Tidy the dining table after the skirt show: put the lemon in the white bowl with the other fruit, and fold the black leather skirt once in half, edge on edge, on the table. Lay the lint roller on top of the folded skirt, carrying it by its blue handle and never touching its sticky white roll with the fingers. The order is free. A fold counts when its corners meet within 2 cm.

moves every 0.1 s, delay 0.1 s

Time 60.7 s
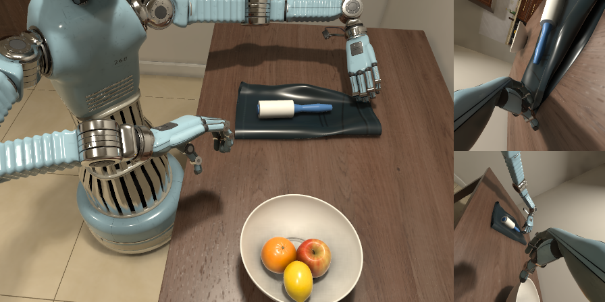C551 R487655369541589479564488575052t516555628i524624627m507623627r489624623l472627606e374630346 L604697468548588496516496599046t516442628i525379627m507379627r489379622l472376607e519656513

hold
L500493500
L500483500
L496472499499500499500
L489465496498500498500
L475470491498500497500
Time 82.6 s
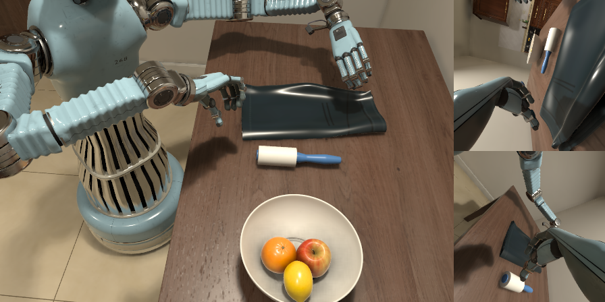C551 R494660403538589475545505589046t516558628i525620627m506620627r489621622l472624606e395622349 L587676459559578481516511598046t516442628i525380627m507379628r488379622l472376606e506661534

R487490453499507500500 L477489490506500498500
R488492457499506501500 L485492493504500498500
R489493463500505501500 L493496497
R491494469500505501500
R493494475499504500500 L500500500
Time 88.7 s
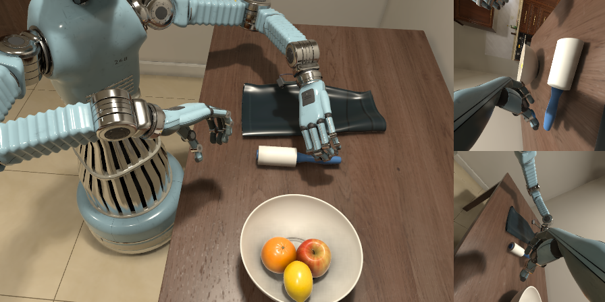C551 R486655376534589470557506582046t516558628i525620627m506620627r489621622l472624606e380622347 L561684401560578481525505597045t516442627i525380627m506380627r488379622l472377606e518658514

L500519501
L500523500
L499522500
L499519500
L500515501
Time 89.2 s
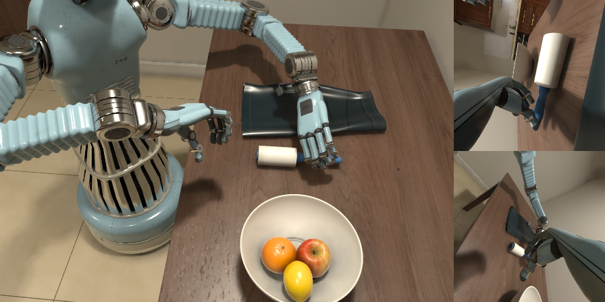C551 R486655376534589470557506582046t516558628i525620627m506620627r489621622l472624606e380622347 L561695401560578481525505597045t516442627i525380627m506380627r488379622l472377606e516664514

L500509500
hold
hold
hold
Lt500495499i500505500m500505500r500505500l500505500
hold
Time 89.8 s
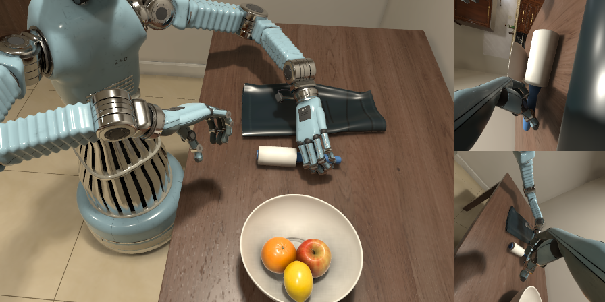C551 R486655376534589470557506582046t516558628i525620627m506620627r489621622l472624606e380622347 L561698401560578481525505597045t516442627i525380627m506380627r488379623l472377606e516665514

Lt500495499i500505500m500505500r500505500l500505500
Lt500495499i500505500m500505500r500505500l500505500
Lt500495501i500505500m500505500r500505500l500505500
Lt500495500i500505500m500505500r500505500l500505500
Lt500495500i500505500m500505500r500505500l500505500
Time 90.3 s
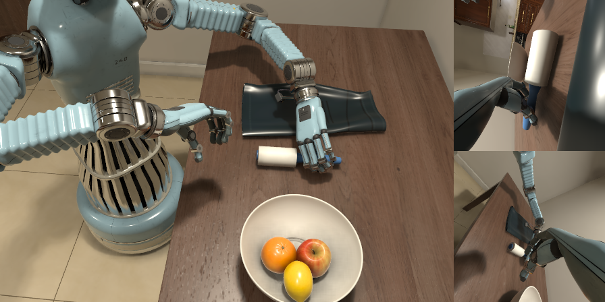C551 R486655376534589470557506582046t516558628i525620627m506620627r489621622l472624606e380622347 L561698401560578481525505597026t517431627i525389627m506389627r488388623l472386606e516665514

Lt500496500i500505500m500505500r500505500l500505500
Lt500501501i500505500m500499500r500505500l500505500
Lt500499500i500501500m500501500r500505500
Lt500492498i499503499m500503499
Lt500488497i499505499m500505499
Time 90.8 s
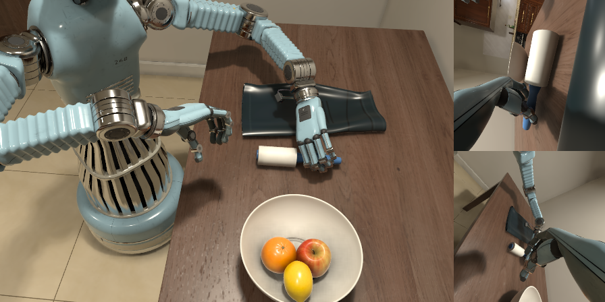C551 R486655376534589470557506582046t516558628i525620627m506620627r489621622l472624606e380622347 L561698401560578481525505597021t516430628i525393628m506391627r489396623l472393606e516665514

hold
Lt501489497i499510498m500509498r500504500l501505500
Lt501489495
Lr500502499
Lm500507499r500502499l500501500
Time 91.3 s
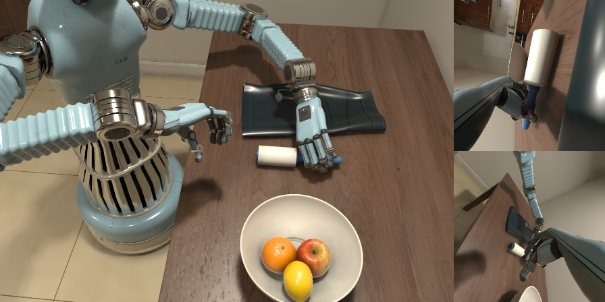C551 R486655376534589470557506582046t516558628i525620627m506620627r489621622l472624606e380622347 L561698401560578481525505597017t516428627i524396627m507392627r488398623l473398606e516665514

hold
L499495502
L500481506
L501468511
L501460518t502487495m499507499
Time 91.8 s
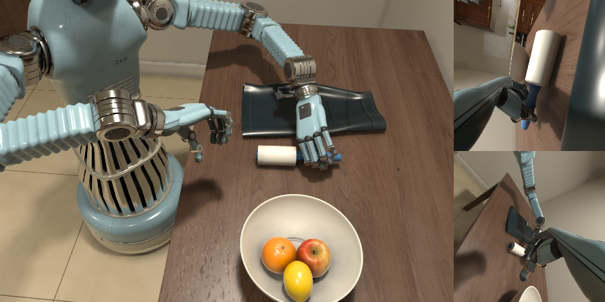C551 R486655376534589470557506582046t516558628i525620627m506620627r489621622l472624606e380622347 L561693403560577481525505597017t516427627i525396627m507392627r488398622l473398606e517661516

L502463527500499501500m499508499
L504475538500498501500t502485494i499509498
L505489546501497500500t502484493i499510497m500509498
L506498549501497500500
L506501550500497501500
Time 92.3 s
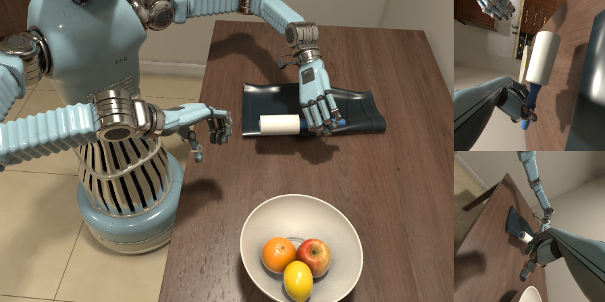C551 R487655376534589470557506582046t516558628i525620627m506620627r489621622l472624606e380622347 L563680422561577483522505597016t517426626i525396627m506392628r488398622l473398606e510651533

L506503550500497501500
L506507545501497500500
L505516535501497500500
L503524523
L501527511
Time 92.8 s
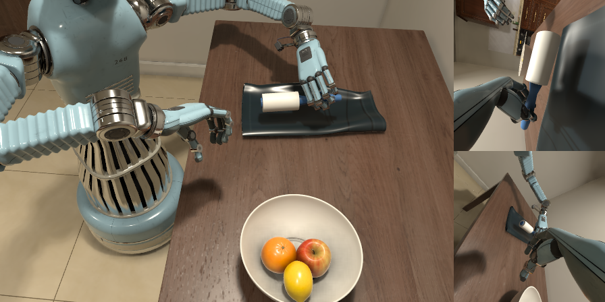C551 R486655376534589470557506582046t516558628i525620627m506620627r489621622l472624606e380622347 L566685445562577485518505598016t517426626i525396627m506392627r488398622l473398606e498660543

L500525504501499501500
L500519501
L499513500
L499507500
hold
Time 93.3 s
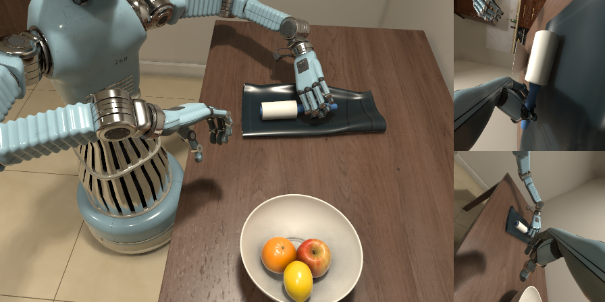C551 R486655376534589470557506582046t516558628i525620627m506620627r489621622l472624606e380622347 L566696446561578486517505598016t517426626i525396627m506392627r488398622l473398606e496665543

hold
Lt501488496i499509498
Lt500494498i499504499m500504499r500501500
Lt500501500i500499500m500499500r500499500
Lt500502499i500497500m500497500r500497500l500497500
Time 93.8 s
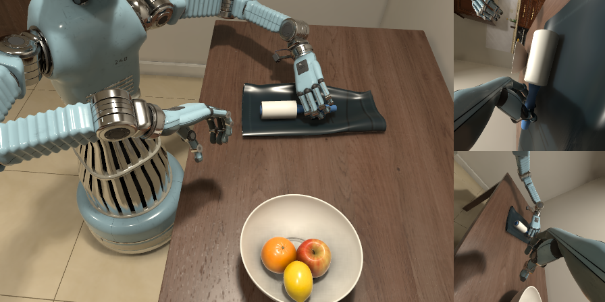C551 R486655376534589470557506582046t516558628i525620627m506620627r489621622l472624606e380622347 L566696446561578486517504598018t516428626i525396627m507392627r488398622l473398606e496665543

Lt500503502i500495500m500496500r500495500l500495500
Lt500513501i500487500m500490500r500484500l500484499
Lt500513501i500485500m500486500r500483500l501487500
Lt500511500i500490500m500493500l500488499
Lt500504501l500492500
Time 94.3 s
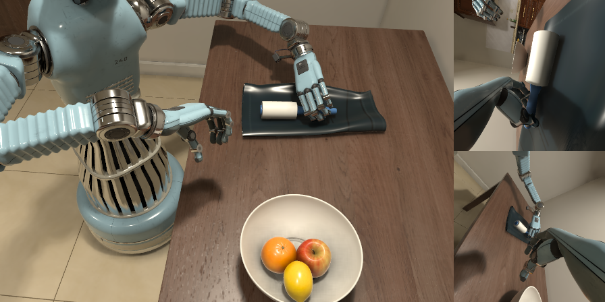C551 R486655376534589470557506582046t516558628i525620627m506620627r489621622l472624606e380622347 L566696446561578486517505598048t516443629i525380627m507378628r488380622l473382606e496665543

Lt500501499
Lt500497498
hold
hold
hold
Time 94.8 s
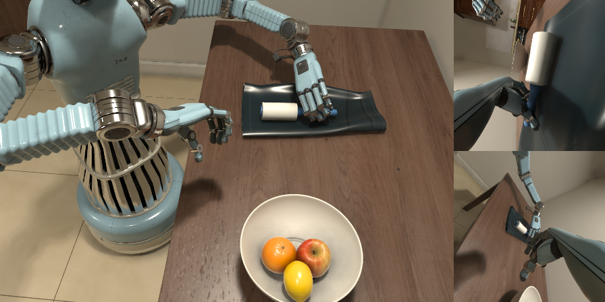C551 R486655376534589470557506582046t516558628i525620627m506620627r489621622l472624606e380622347 L566696446561578486517504598047t516442628i525379627m507379628r488379622l473376606e496665543

L500499500
L498488501
L494472501e501483507
L492458503e501476509
L493451505e501478507
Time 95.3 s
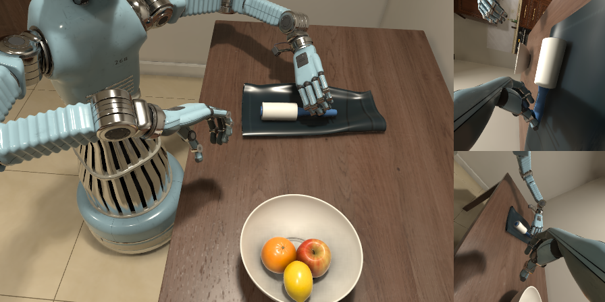C551 R486655376534589470557506582046t516558628i525620627m506620627r489621622l472624606e380622347 L564685447561578486517505599046t516442628i525379627m507379628r488379622l473376606e497659545

L499451513e501481505
L506455521500500500500
L512462527
L516470528
L515476526
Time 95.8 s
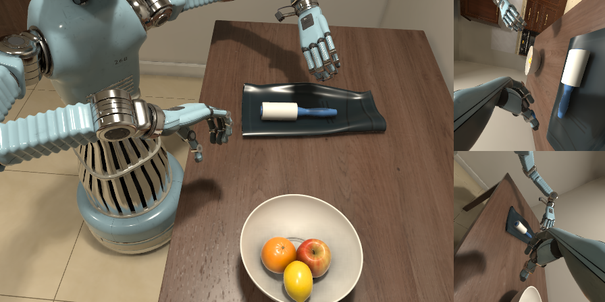C551 R486655376534589470557506582046t516558628i525620627m506620627r489621622l472624606e380622347 L567663458561578486517505598046t516442628i525379627m507379628r488379622l473376606e497652547

L513480522
L509487514
L504495506
hold
hold
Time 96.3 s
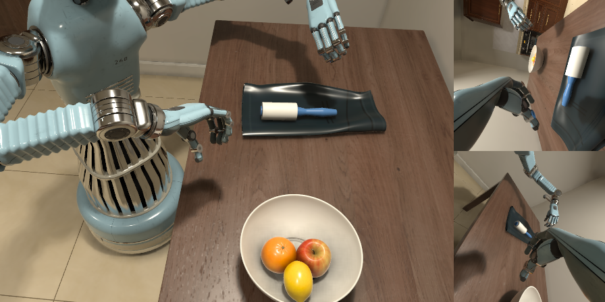C551 R486655376534589470557506582046t516558628i525620627m506620627r489621622l472624606e380622347 L571657465561578486517505598046t516442628i525379627m507379628r488379622l473376606e498651546

hold
hold
hold
hold
hold
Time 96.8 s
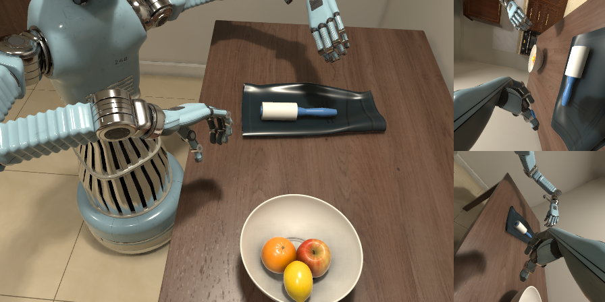C551 R486655376534589470557506582046t516558628i525620627m506620627r489621622l472624606e380622347 L571657465561578486517505598046t516442628i525379627m507379628r488379622l473376606e498651546

hold
hold
hold
hold
hold
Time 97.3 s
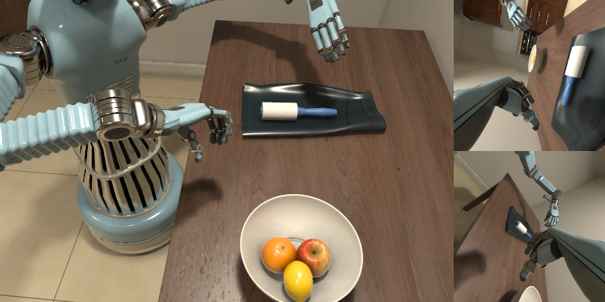C551 R486655376534589470557506582046t516558628i525620627m506620627r489621622l472624606e380622347 L571657465561578486517505598046t516442628i525379627m507379628r488379622l473376606e498651546

hold
hold
hold
hold
hold
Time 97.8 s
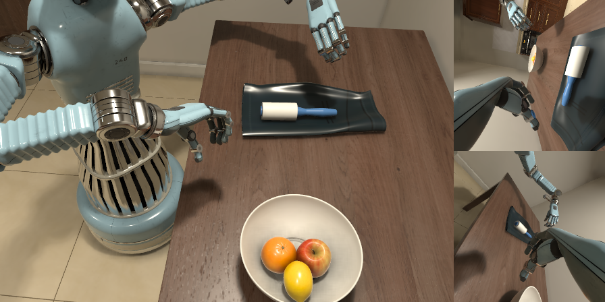C551 R486655376534589470557506582046t516558628i525620627m506620627r489621622l472624606e380622347 L571657465561578486517505598046t516442628i525379627m507379628r488379622l473376606e498651546

done
